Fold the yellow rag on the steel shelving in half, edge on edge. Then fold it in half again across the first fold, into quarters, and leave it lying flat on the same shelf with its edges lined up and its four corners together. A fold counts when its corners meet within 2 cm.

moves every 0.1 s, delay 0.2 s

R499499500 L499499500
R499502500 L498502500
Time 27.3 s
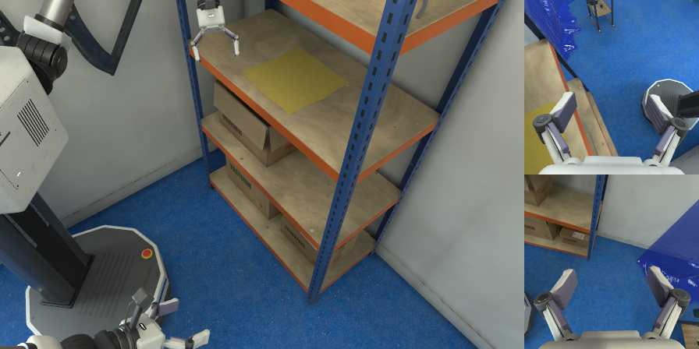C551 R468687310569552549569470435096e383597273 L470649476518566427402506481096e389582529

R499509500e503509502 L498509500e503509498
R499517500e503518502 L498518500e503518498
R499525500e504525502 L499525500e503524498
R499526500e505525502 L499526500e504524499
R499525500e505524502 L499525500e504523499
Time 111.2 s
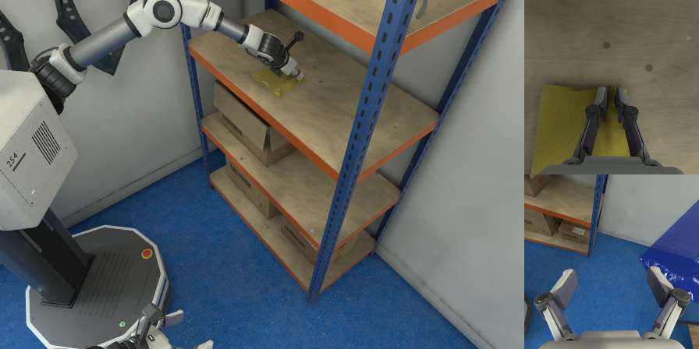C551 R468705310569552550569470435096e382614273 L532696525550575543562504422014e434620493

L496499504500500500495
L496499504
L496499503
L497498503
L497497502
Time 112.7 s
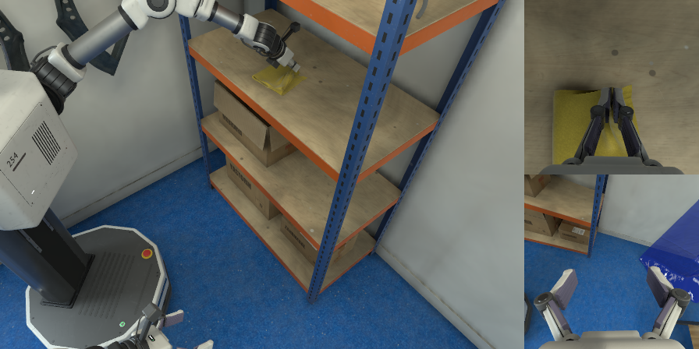C551 R468705310569552549569470435096e382614273 L529690528551575542562502422003e430615497

L500511498502499502500
L502514497
L502511497501500501510
L501507496500500500506
L501503496500500500515
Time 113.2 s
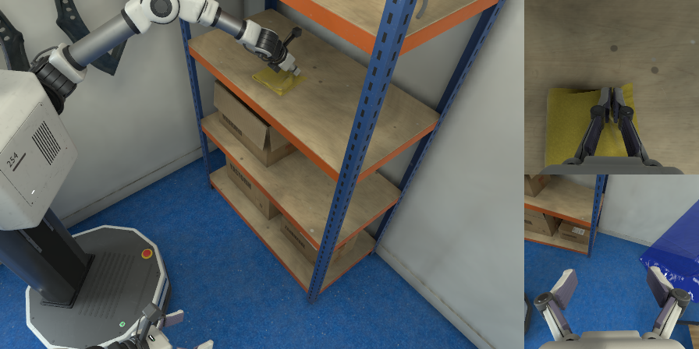C551 R468705310569552549569470435096e382614273 L530694527549576544563504422003e432618495

L502501495
L502501495500500500520
L503501495
L503501496500500500510
L503501496
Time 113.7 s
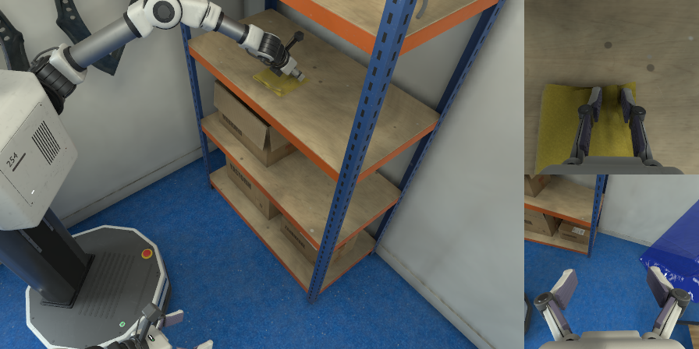C551 R468705310569552549569470434096e382614273 L532696524549576544563505422030e434620493

L502501496500500500506
L502501497
L501501498
L500497499499500499500
L500492500498500498508
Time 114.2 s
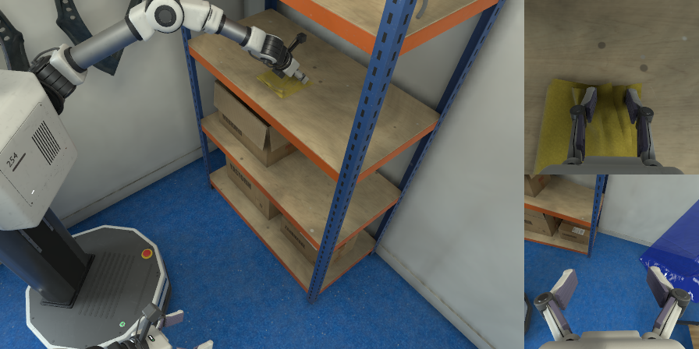C551 R468705310569552549569470435096e383614273 L534696522549575544563505422044e435622491

L499487501497500498500
L497485502497500498500
L497489502
hold
hold
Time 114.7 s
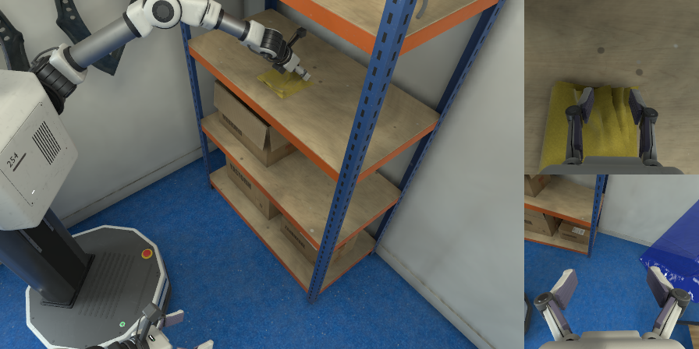C551 R468705310569552550569470435096e382614273 L534691523551576541563500422052e434619492

hold
L498499500
L500498498500500500477
L506497494
L509499492501500500473
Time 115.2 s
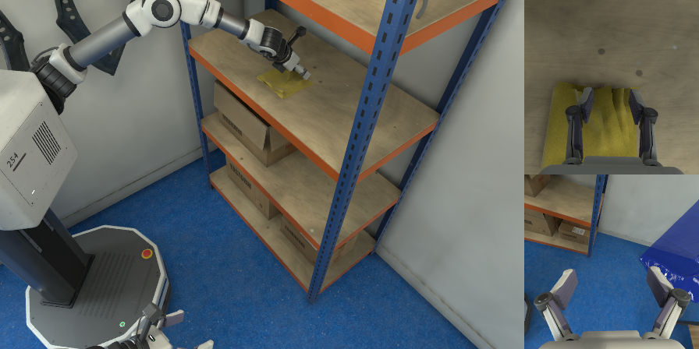C551 R468705310569552550569470435096e382614273 L534691523551576541563500422052e434619492

L507504493
L503507497
L499509499
L498508501
L498506500
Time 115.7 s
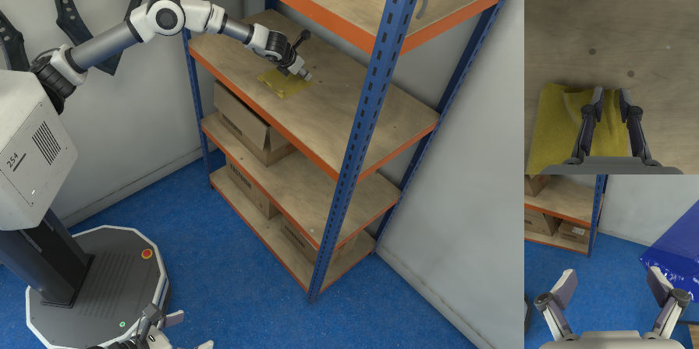C551 R468705310569552550569470435096e382614273 L537693520550576542563501423023e436622489

L498504501500500499493
L497501502
L496500503500500500490
L495499503499500500493
L495499503500500500493
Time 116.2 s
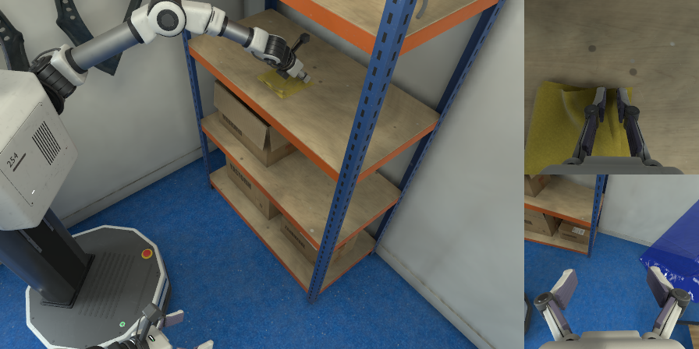C551 R468705310569552550569470435096e382614273 L537695520551575542563500422014e437623489

L496499504
L496499503500500500500
L496499503
L496498503
L497497503
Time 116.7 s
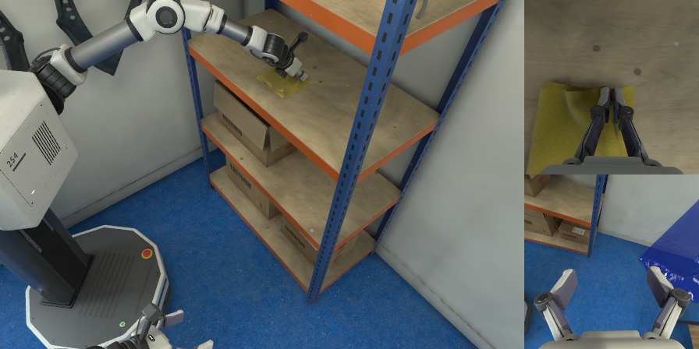C551 R468705310569552550569470435096e382614273 L536695522551575542563500422004e436622490

L497494502
L498488501
L499484498
L502483495
L504488493
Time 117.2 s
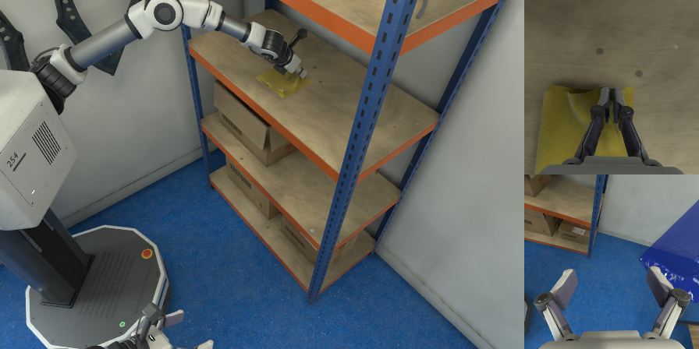C551 R468705310569552549569470435096e382614273 L535692523551575542563500422004e435621491

L505495492
L505500493
hold
L499500499
hold
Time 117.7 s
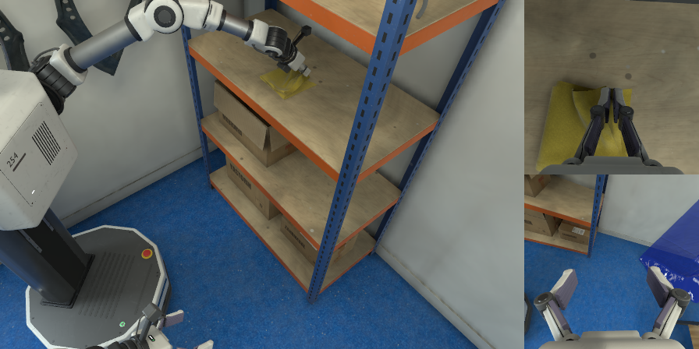C551 R468705310569552549569470435096e382614273 L538689519551575542563500422004e436621489

L498499500
hold
L499502500
L499508500
L499513499
L499514499
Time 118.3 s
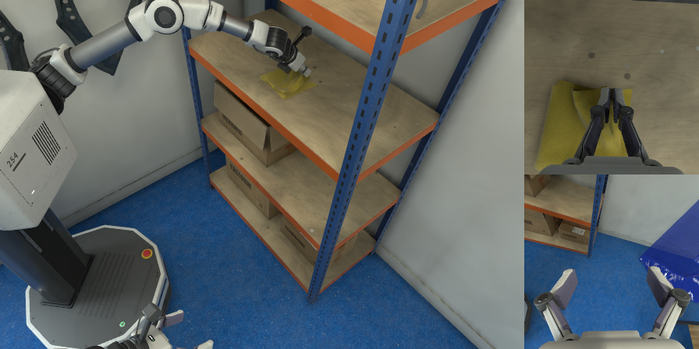C551 R468705310569552549569470435096e382614273 L538689519551575542563500422004e436621488

L499511499499500500510
L500506499
L501502497500500500519
L502500495
L502497495500500500509
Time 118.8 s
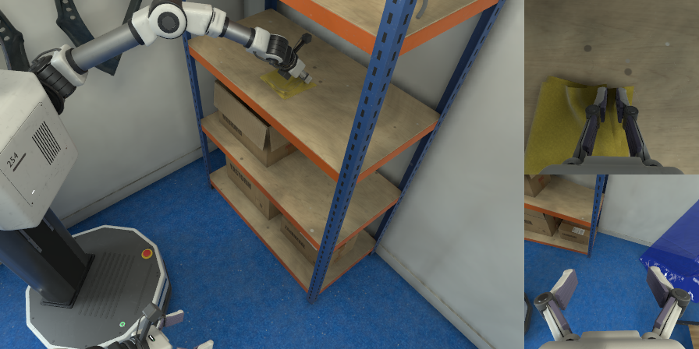C551 R468705310569552549569470435096e382614273 L538695519551576541563500422014e437624488

L501489498
L495480501500498499521
L482472504501493499500
L470470505501488499514
L466477505501488499500
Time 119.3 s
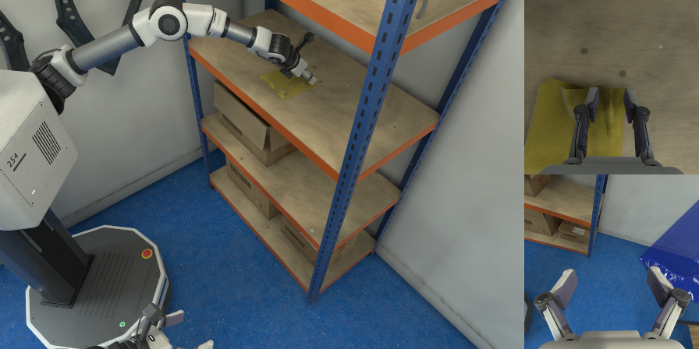C551 R468705310569552550569470435096e382614273 L540692517551576542564500423045e437624486

L472487505501491499500
L485496504500495500500
hold
L499501501500499501500
hold
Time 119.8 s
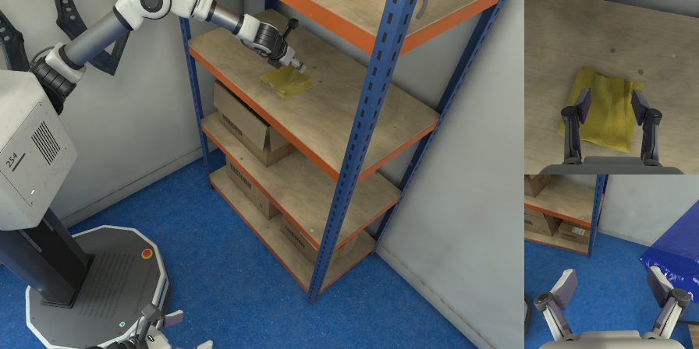C551 R468705310569552550569470435096e382614273 L527682519545574550575499433059e430611488

L498499501500500500494
L502506509
L507515519499499500495
L509521522
L507520518499500500500
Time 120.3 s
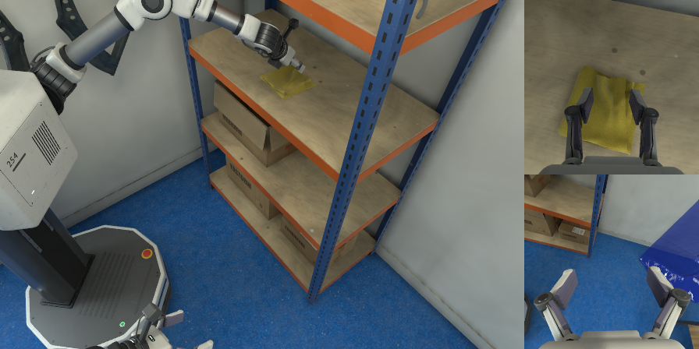C551 R468705310569552550569470435096e382614273 L528683520544574550575500434053e431612488

L503516510499500500500
L499513504
L498511500
L498510499
L499508500
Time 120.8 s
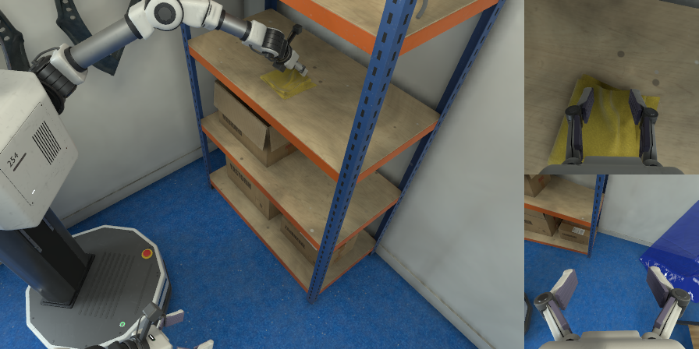C551 R468705310569552549569470435096e382614273 L531693528543576549576499435052e435621492

L499506500500500500507
L500503500
L501502499500500500514
L502503498
L503504498500500500522
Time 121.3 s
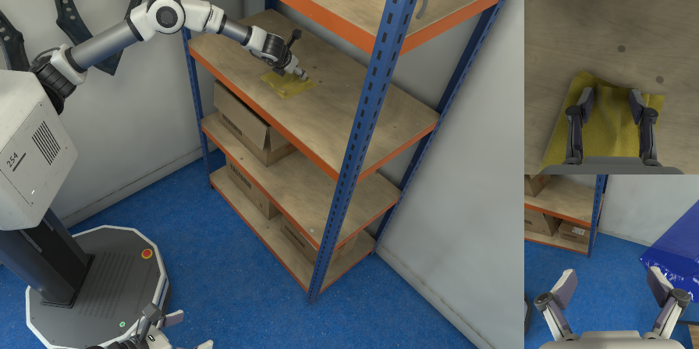C551 R468705310569552550569470435096e382614273 L531696527543575549576499435052e436623491

L504504498
L504505499500500500528
L504503499
L503502498500500500508
L503503498
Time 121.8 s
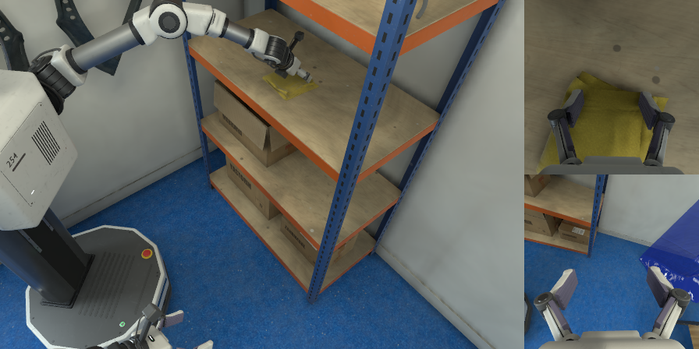C551 R468705310569552549569470434096e383614273 L534697526543575549576499435082e437626490

L504502498
L503498499
L502493499500500500497
L499485500
L496477501500501500490
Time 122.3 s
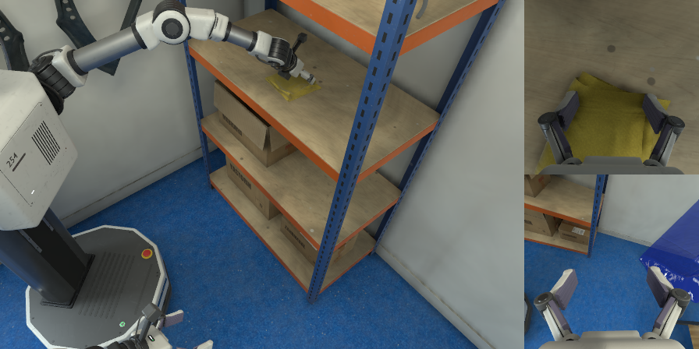C551 R468705310569552549569470434096e382614273 L536698525543575549576499435090e439629488

L489470495501503500500
L484468486501505500497
L482473480501506499500
L482481480501505499500
L487491487500504500500
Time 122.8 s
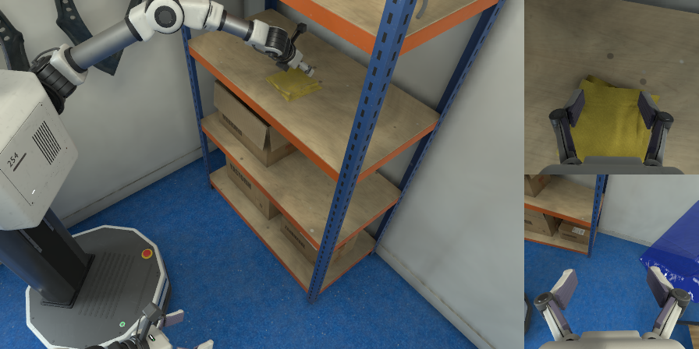C551 R468705310569552550569470435096e382614273 L533687523545575549573500432076e435619489

hold
L498500500
hold
hold
L507507496500506500461
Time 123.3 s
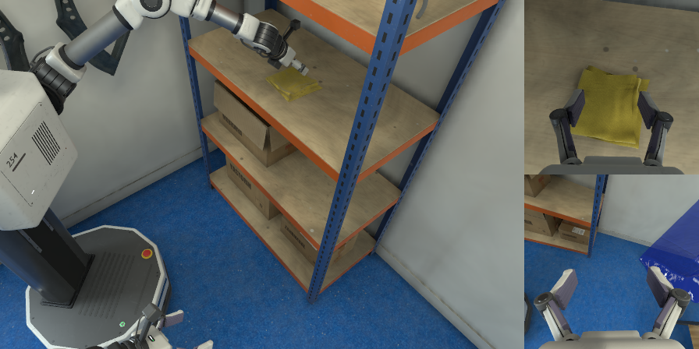C551 R468705310569552550569470435096e383614273 L529682517548574546569500428076e430610488

L516515492500511500460
L517520492499512500460
L512519494499511500470
L504517497
L499515500500503500500
